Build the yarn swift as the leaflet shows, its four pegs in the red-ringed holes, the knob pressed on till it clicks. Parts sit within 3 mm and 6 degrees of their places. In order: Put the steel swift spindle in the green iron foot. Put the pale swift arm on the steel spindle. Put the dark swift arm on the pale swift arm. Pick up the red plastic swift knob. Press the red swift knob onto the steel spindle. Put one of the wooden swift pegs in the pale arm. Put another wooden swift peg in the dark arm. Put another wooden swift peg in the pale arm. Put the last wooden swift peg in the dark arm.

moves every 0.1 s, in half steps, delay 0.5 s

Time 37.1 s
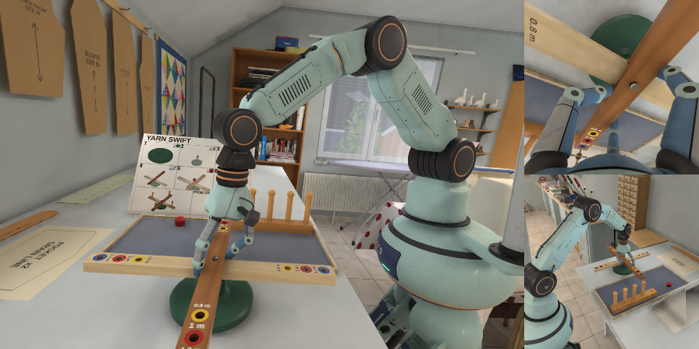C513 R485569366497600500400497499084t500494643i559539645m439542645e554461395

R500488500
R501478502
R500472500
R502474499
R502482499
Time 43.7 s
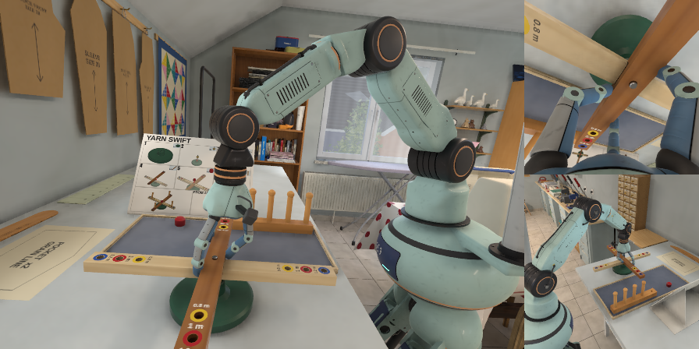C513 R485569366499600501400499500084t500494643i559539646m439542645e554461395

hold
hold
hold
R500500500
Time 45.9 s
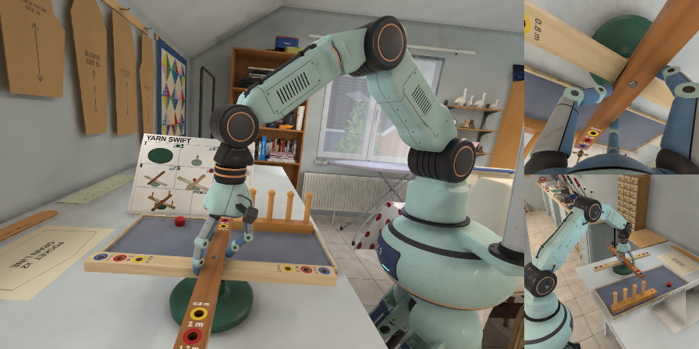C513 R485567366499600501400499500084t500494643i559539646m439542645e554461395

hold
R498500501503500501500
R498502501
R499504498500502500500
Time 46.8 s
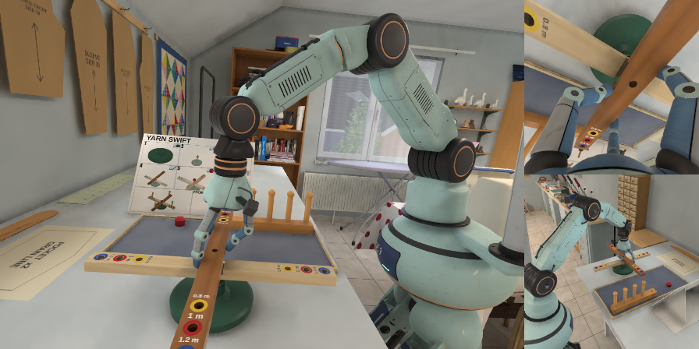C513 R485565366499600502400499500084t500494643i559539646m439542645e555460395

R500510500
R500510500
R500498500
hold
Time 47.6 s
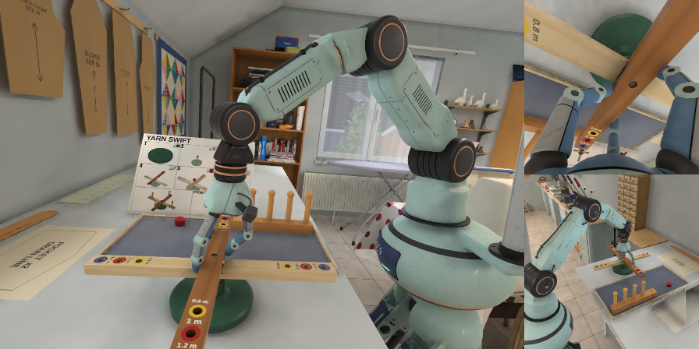C513 R485567366498600502400498501084t500494643i559538646m439542645e554461395

hold
R500500500
R500504500
R500506500
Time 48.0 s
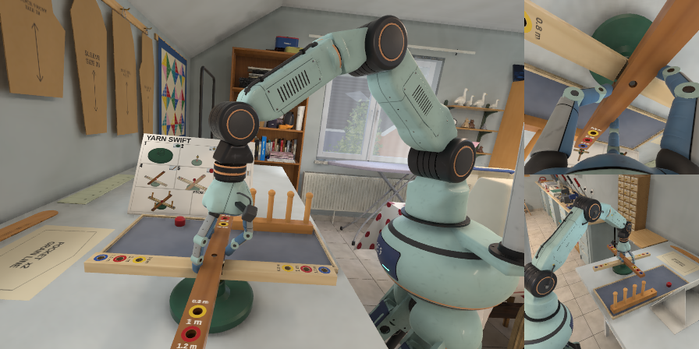C513 R485567366499600502400499501084t500494643i559538646m439542645e554461395

R500508500
R500508500
R500508500
R500506500
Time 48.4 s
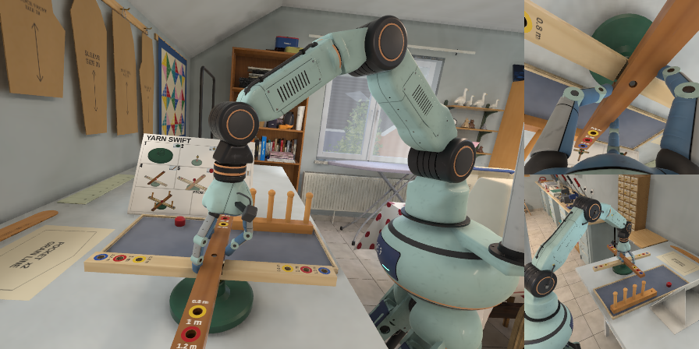C513 R485567366499600502400499501084t500494643i559538646m439542645e554461395

R502508499
R500510500
R500500500500500500500
hold
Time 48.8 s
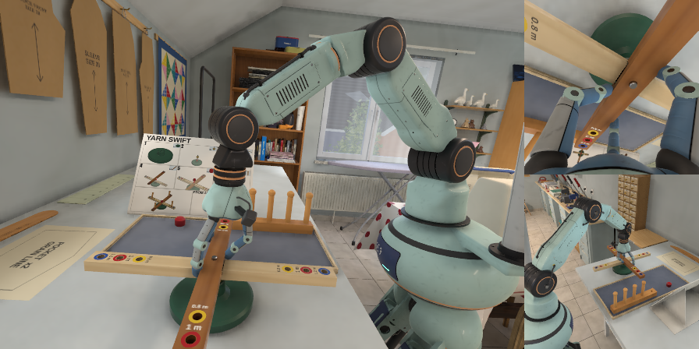C513 R485569366499600502400499501084t500494643i559538646m439542645e554462395

hold
hold
R500500500
hold
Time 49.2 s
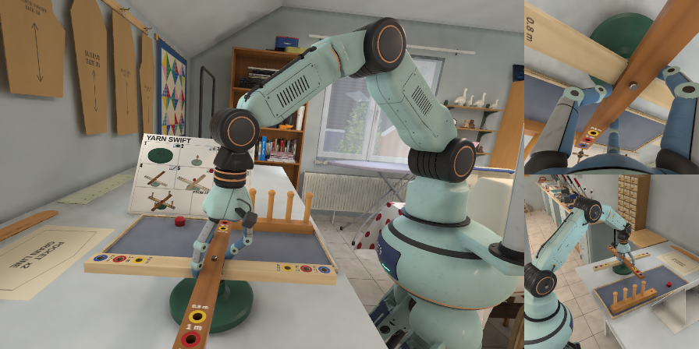C513 R485570366498600501400498501084t500494643i559538646m439542645e554462395

hold
R500492500
R500482500
R500474500
R500472500
R500480500
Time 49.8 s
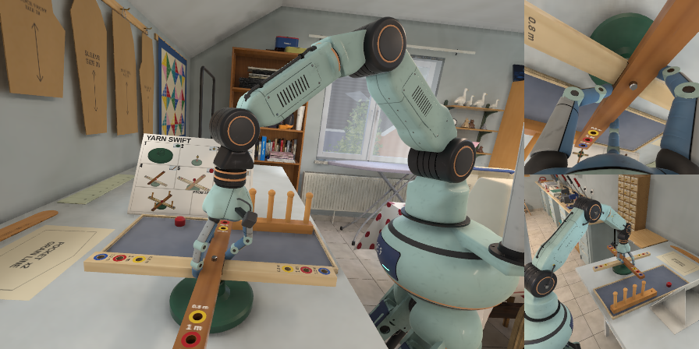C513 R485570366498600502400498501084t500494643i559538646m439542645e554462395

hold
hold
hold
R502500499499500498500
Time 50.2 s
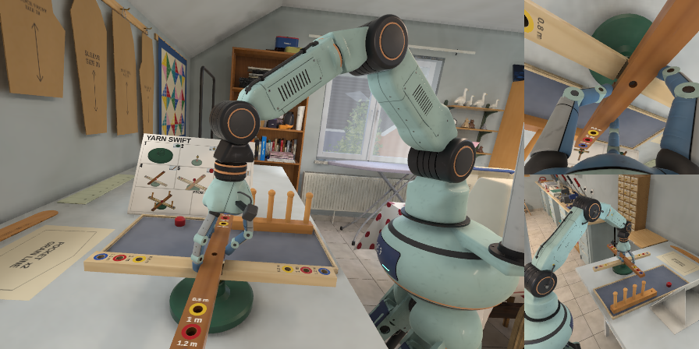C513 R485566366498600502400498501084t500494643i559538646m440542645e555460395

R503500497500500496500
R501502497
R499504498
R500504500
R500504500
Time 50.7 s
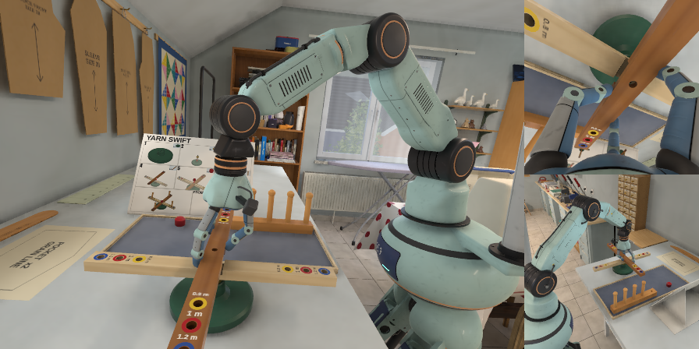C513 R485564366499600502400499501084t500494643i558538646m440542645e555460395

R502506499
R502510499
R500498500
hold
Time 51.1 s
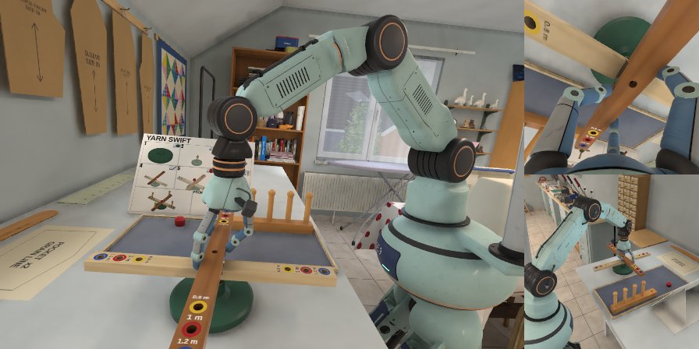C513 R485565365501600502400500501084t500494643i558538646m440542645e555461395

hold
hold
hold
hold
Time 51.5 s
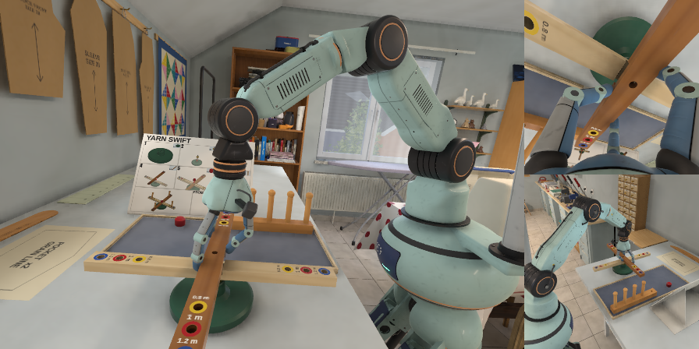C513 R485565365500600502400500501084t500494643i558538646m440542645e554461395

R500494500
R500490500
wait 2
R500498500
hold
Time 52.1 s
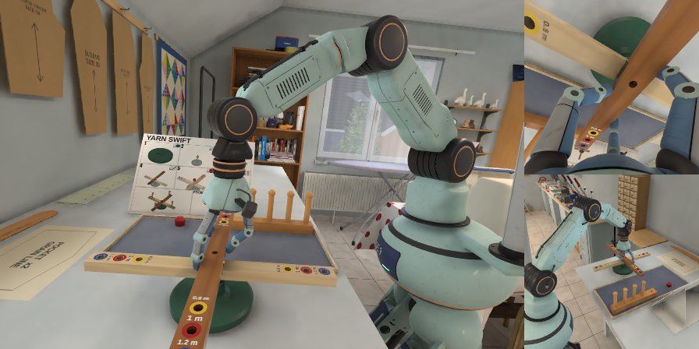C513 R485565365500600502400500501084t500494643i558538646m440542645e554461395

hold
R501500502500502500500
R502502504
R502502504
R501502502
R500504500
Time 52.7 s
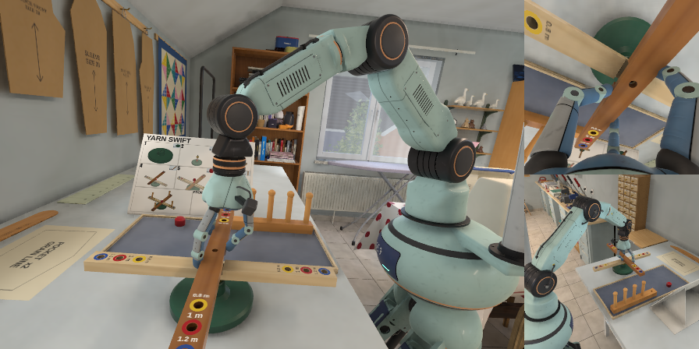C513 R485564365501600502400500501084t500494643i558538646m440542645e555460395

R500506500
R500508500
R503510501
R502510499
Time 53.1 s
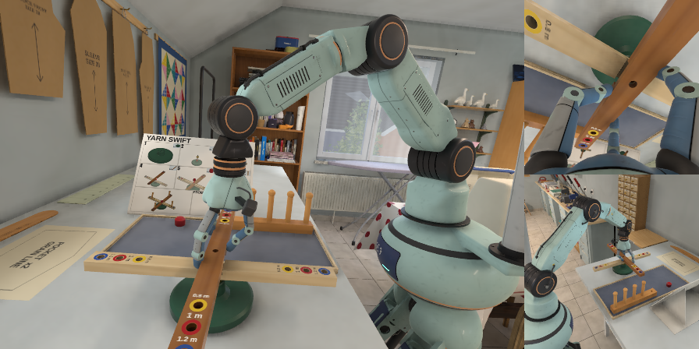C513 R485565366501600502400501502084t500494643i558538646m440542645e555460395

R500510500
R500510500
R500510500
R502510499
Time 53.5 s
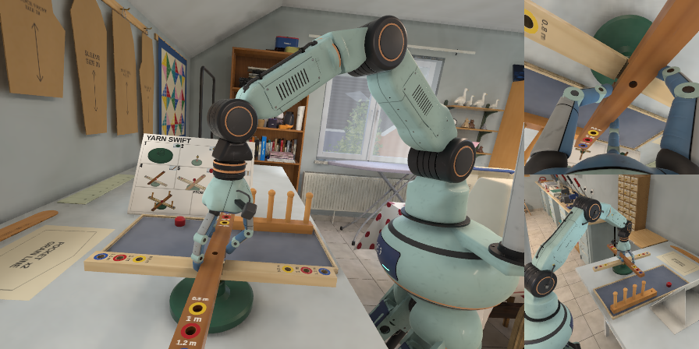C513 R485566366501600502400501502084t500494643i558538646m440542645e554461395

R502510499
R501510502
R501508502
R502504499
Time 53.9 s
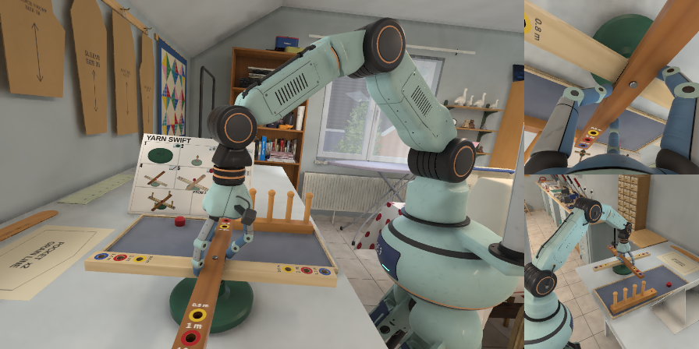C513 R485569366501600502400501502084t500494643i558538646m440542645e554462395

R502502499
hold
hold
hold
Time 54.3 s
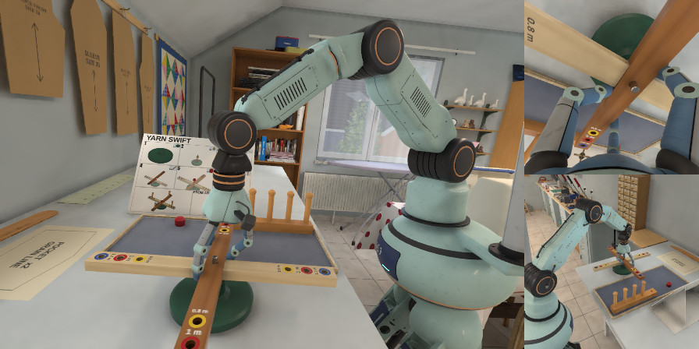C513 R485571366501600502400501502084t500494643i558538646m440542645e553463394

Rt500489499i506503500m492504499
Rt500490497m491505498
Rt500490497m489506496
R500500500500500500500t500491500i506503499m490506496
Rt500497503i507503499m494504498
Rt500499504m496501500
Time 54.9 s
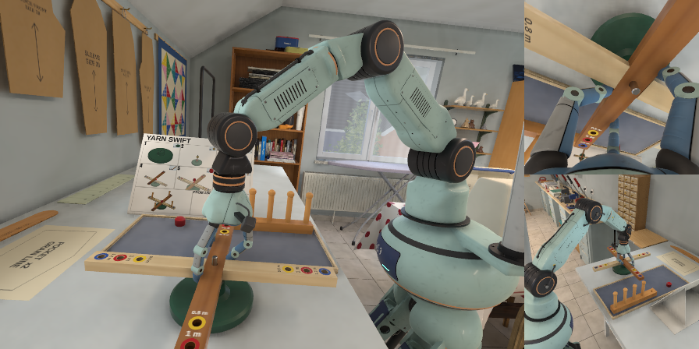C513 R485572366501600502400500502084t500494643i558539646m440542645e553463394

Rt500499504i506501499m497498501
Rt500498503i506500499m498497501
Rt500497502i505500499m498497501
hold
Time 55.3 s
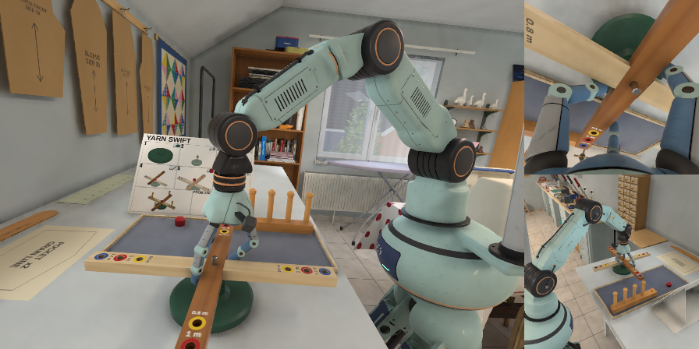C513 R486572366501600502400501502104t500483640i564542646m429547642e553463394

Ri501499500
Rm500499500
R500498500
R500486500
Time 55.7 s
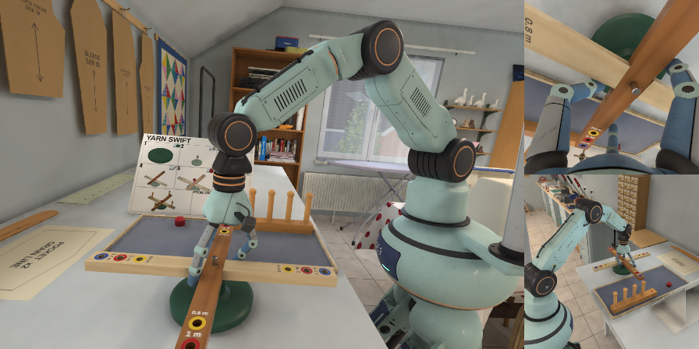C513 R485572366501600502400501502115t500480645i573545644m423548642e553463394

R500470500
R500456500
R500452500
R500458500
R500470500
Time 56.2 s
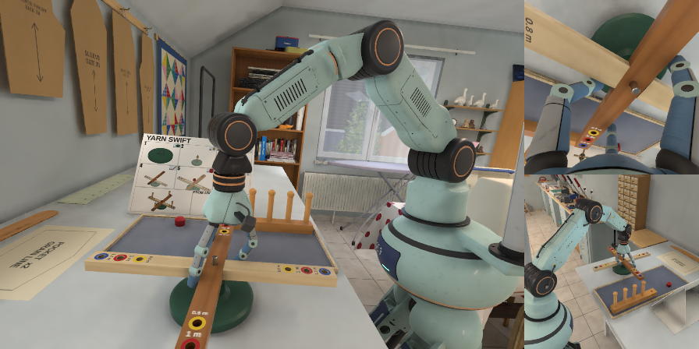C513 R485571366501600502400501502117t500478646i576544644m422545643e553463394

R500486500
hold
hold
R486500519500508500500t500487501i485491503m517490504
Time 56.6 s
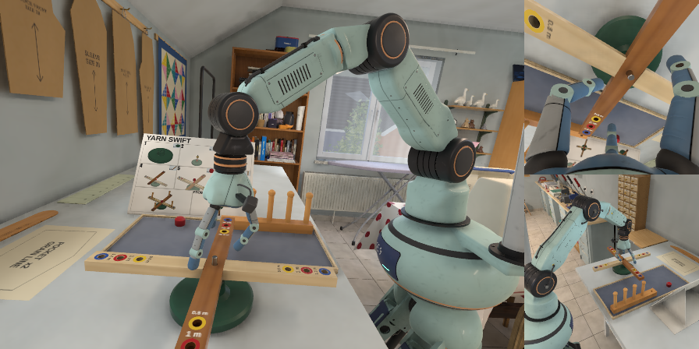C513 R485562366500600502400500502117t500478646i576544644m422545643e555460395

R474502541497514503500
R468504553492516512500t500489500i486492502m516491503
R469502555488518518500i489494500m512493501
R471502554483518522500t500487500i490494500m511493500
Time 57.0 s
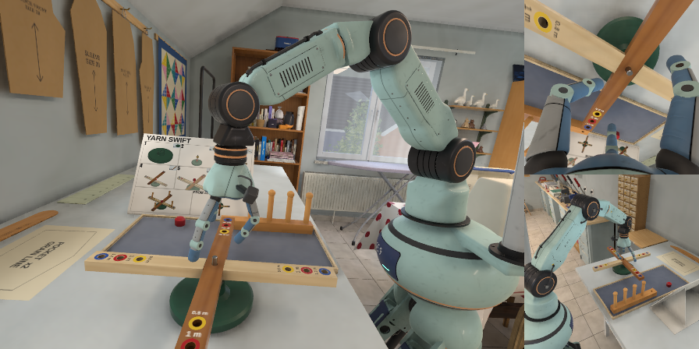C513 R485559366501600502400501502117t500478646i576544644m422545643e556458396

R474504550481514526500t500492500i490494500m510494500
R475504548479514528500t500502500i490494500m510494500
R475504548479516528500t500505500i490494500m510494500
R474506550481516528500t500505500i490494500m510494500
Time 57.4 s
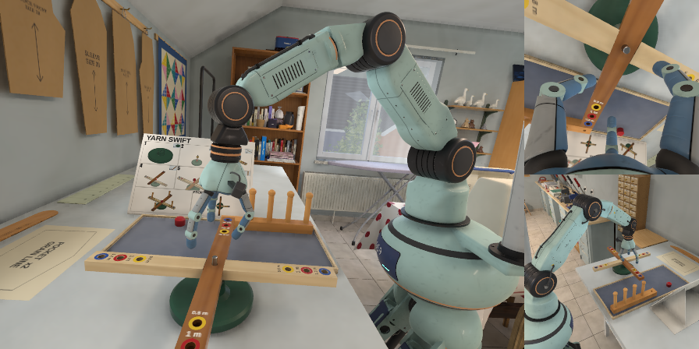C513 R480560374495600499401495512100t500465647i560535647m440535647e555458400

R472506551483516527500t500503500i490494500m510494500
R467510560482518525500i490494500m510494500
R461514571483522522500i490494500m510494500
R454520581490526513500t500508498i492495498m508495498
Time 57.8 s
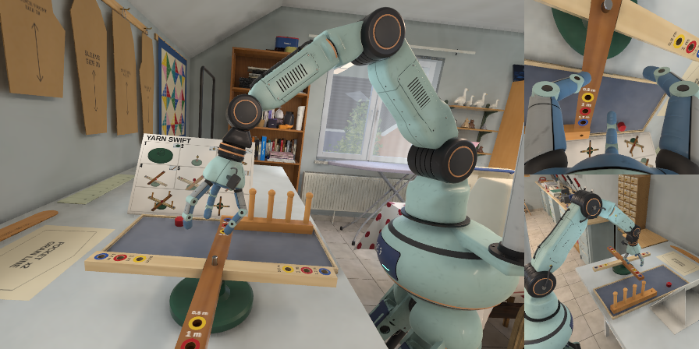C513 R474561385475596486406479525085t500460647i548528647m452528647e559452408

R448522581496528500500t500500499i497498500m503498500
R450520571499524487500t500499500i498499500m502499500
R455520563503524477500m500500501
R461518556510522472500
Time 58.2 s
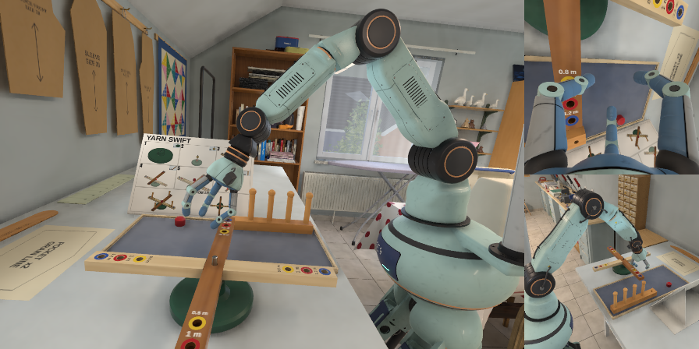C513 R466562397455587479415466541064t500464647i537521647m464521647e560450415

R465518550511520469500
R469518544511518469500
R470518543510518472500
R468520548508518477500
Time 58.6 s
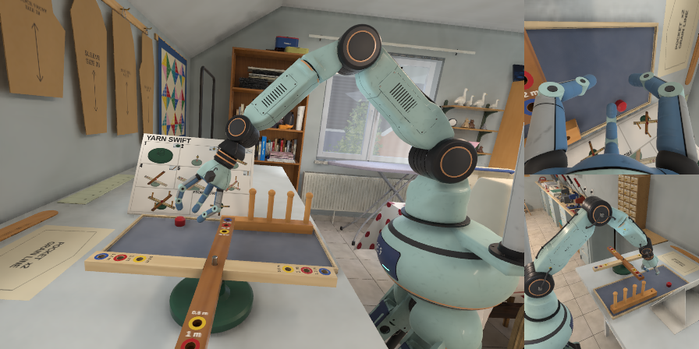C513 R456567414455588485423470557055t500466646i531518646m469518646e553456422

R465522552506520484500
R469520546503518492500
R476514536500514500500
R486508519
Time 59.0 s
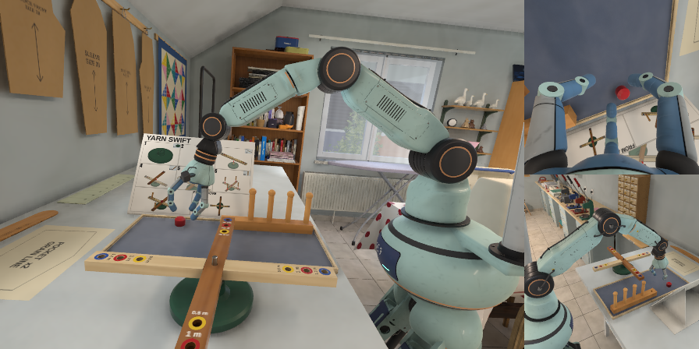C513 R449571425474597496427483566055t500465646i531518646m469518647e544469424

R496502506
hold
hold
R497520499499500503500t500505500i496498500m505498500
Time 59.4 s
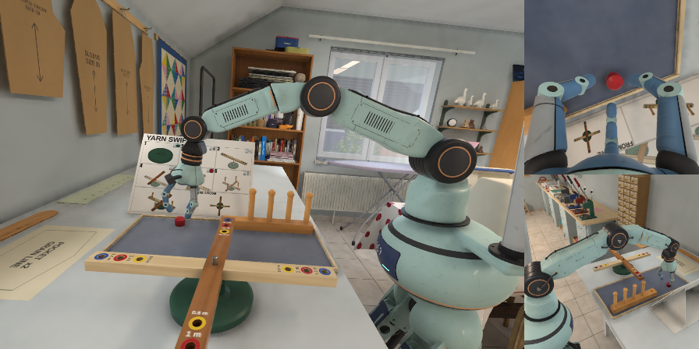C513 R443575435485599502435489575055t500465646i531518646m469518647e536485427

R495540498
R497544497t500505500i496498500m505498500
R497532499t500505500i496498500m504497500
R500518500t500505500i496498500m504497500
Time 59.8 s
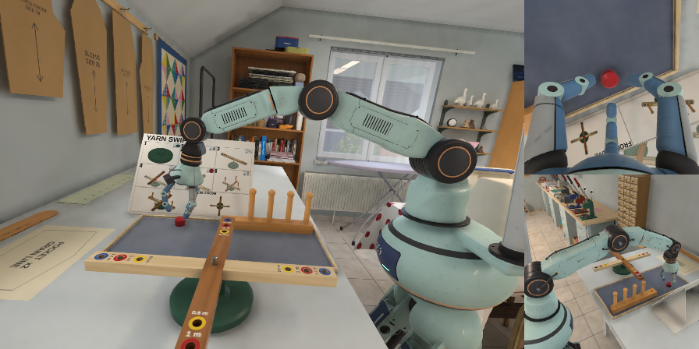C513 R442575437484599502437488577055t500465646i531518646m469518647e535488428

Rt500505500i496498500m504497500
Rt500504500i496498500m504497500
Rt500505500i496498500m504497500
Rt500504500i496498500m505498500
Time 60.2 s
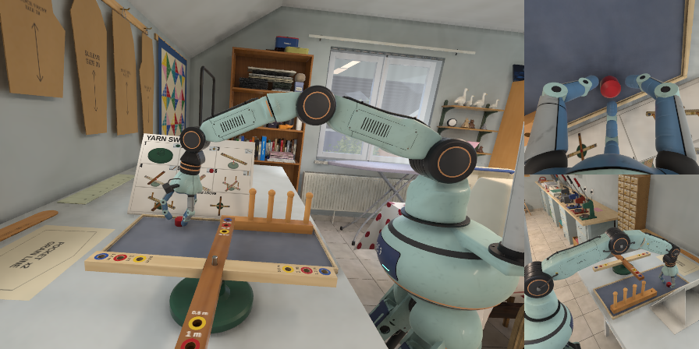C513 R442583437483598501437488577045t500470646i527516646m474516647e534491428

Rt500505500i496498500m505498500
Rt500500501i499499500m502499500
Rt500508496i490494495m511493494
Rt500516492i479488488m521487487
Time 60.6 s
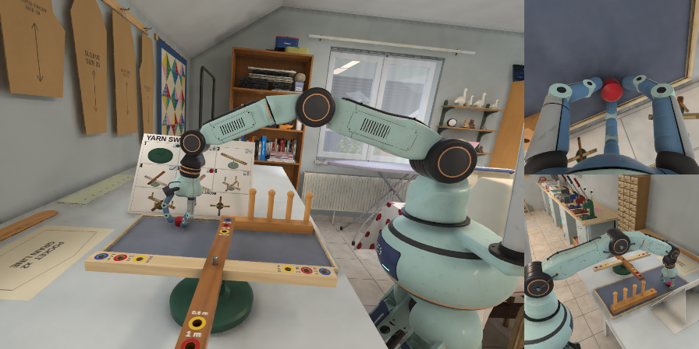C513 R442584437483598501437488577034t500476646i522513646m478512647e534492428

Rt500523487i472484481m528483480
Ri473485483m527484482
hold
R500496500i474486484
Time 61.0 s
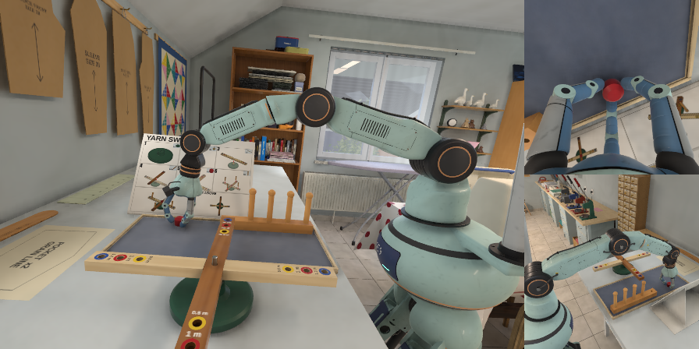C513 R442584437482598501437488577029t500479647i521512647m481511647e534492428

R500474500
R501450497
R508428483500498500500
R519420464500494500500
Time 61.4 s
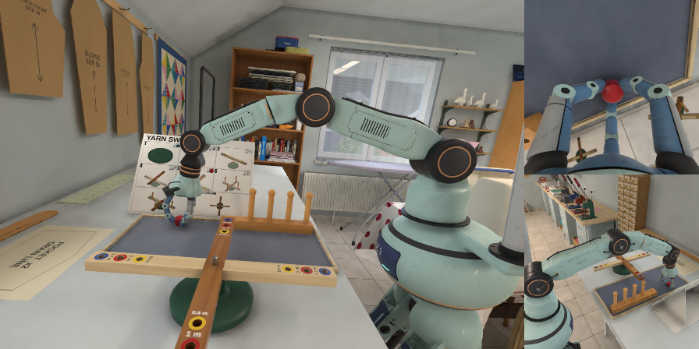C513 R442584437482598501437488577024t500481646i518510645m482510646e534492428

R532434438500488500500
R545458416499484498500
R550476407499482498500
R550484407500482500500
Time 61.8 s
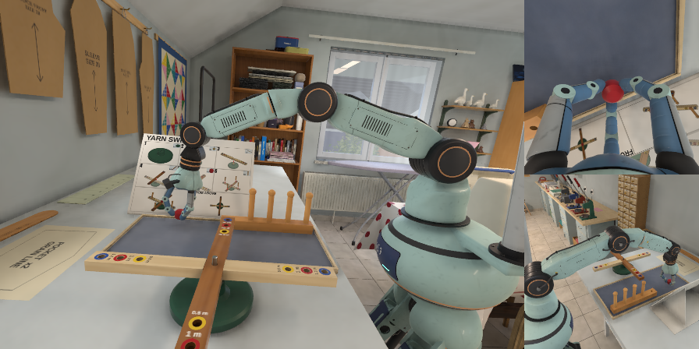C513 R442577436482598501437488577024t500481645i518510645m482510646e535489428

R551486405499482498500
R551486405499482498500
R549488405499484498500
R550488403499484498500
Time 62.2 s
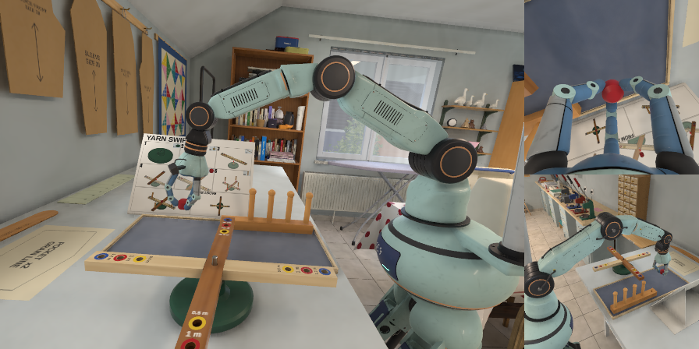C513 R449565421482598500430488570024t500481645i518510645m482510646e541474422

R549486405499482498500
R551486405500482500500
R551488406500484500500
R551486406499482498500
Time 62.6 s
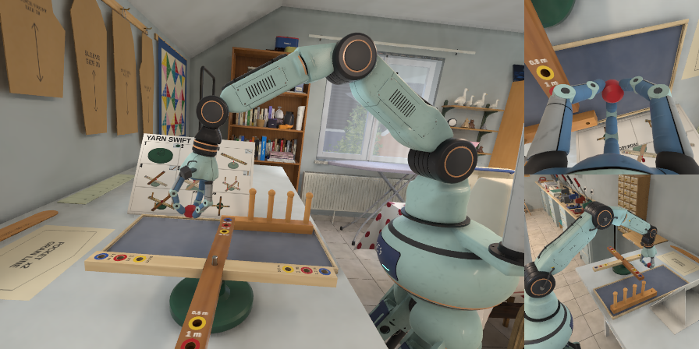C513 R460562400482598497421487560024t500481645i518510645m482510646e548464413

R548488408499482498500
R542492415499484498500
R531508441499490498500
R517522469
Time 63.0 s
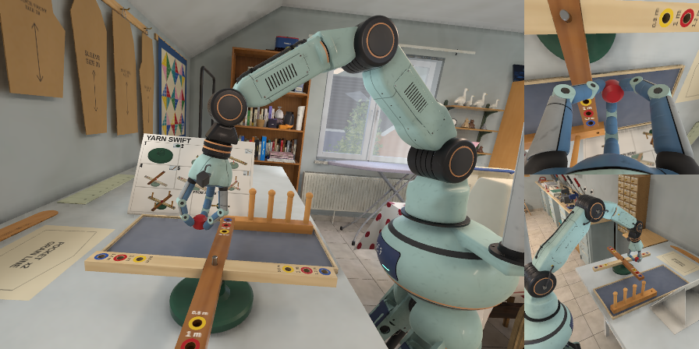C513 R470559379483598496414487550024t500481645i518510645m482510646e554458405

R506518489500498500500
R501506497
Ri474487485m527483482
hold
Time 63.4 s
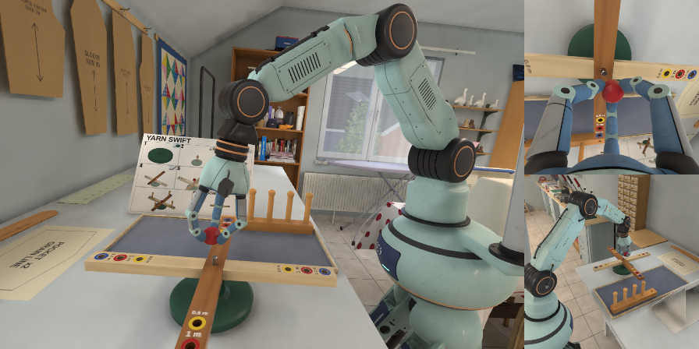C513 R480557360484599494409488539024t500481645i518510645m482510646e559455397

R500502500497500499500
R500508504
R501512508497500497500
R501508506
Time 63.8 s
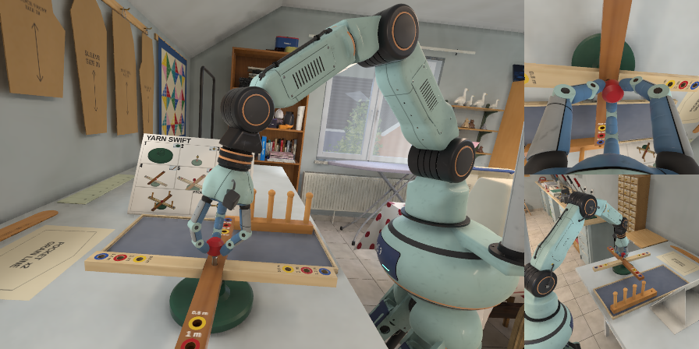C513 R481560358484599494408488538024t500481645i518510645m482510646e559456395

hold
hold
hold
R500502500
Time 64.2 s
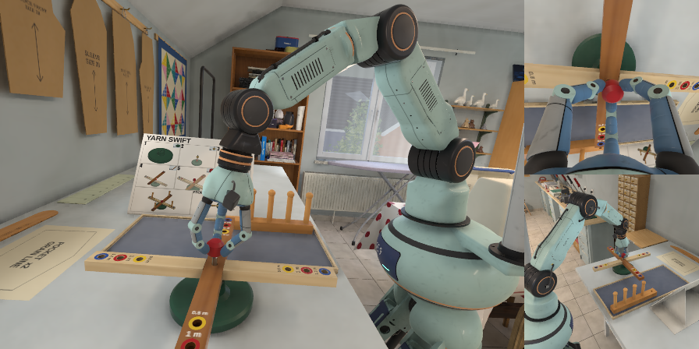C513 R482561358485599492408489538024t500481645i518511645m482510646e559456395

R500506500503500501500
R499508498504500500500
R501506497
R500506500
R500506500
R500506500
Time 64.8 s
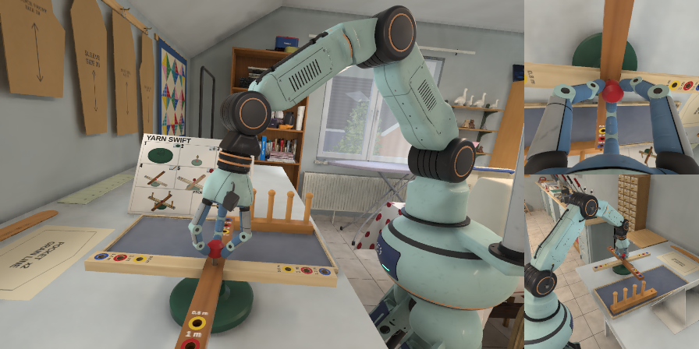C513 R482562359486599491408490538024t500481645i518511645m482510646e558456396

R500508500
R500510500
R501512502
R501510502
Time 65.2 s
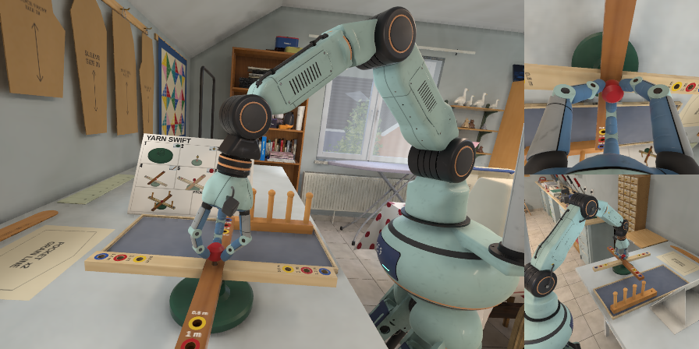C513 R482563358486599493408489538024t500481645i518511645m482510646e558457395

R500508500
R500508500
hold
hold
